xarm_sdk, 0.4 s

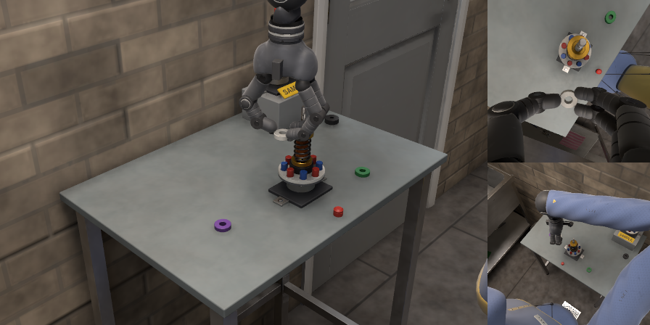R 552 132 173, 0 0 -100, -94 -34 0, 20, tips 0 -24 159, 15 18 161, -15 20 160. Camera -57 929 686, 57 -65 -50, -75 -66 -1
arm.set_servo_cartesian([552.3, 132.0, 172.6, -179.8, 0.1, -70.4])
arm.set_gripper_position(114)
arm.move_thumb(0.0, -23.8, 159.2)
arm.move_index(15.2, 17.9, 160.5)
arm.move_middle(-15.2, 20.2, 160.5)

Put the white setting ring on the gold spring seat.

arm.set_servo_cartesian([567.3, 60.7, 214.7, -180.1, -0.3, -70.4])
arm.set_gripper_position(32)
arm.move_thumb(0.0, -18.0, 156.7)
arm.move_index(15.2, 13.0, 158.4)
arm.move_middle(-15.2, 15.2, 158.4)
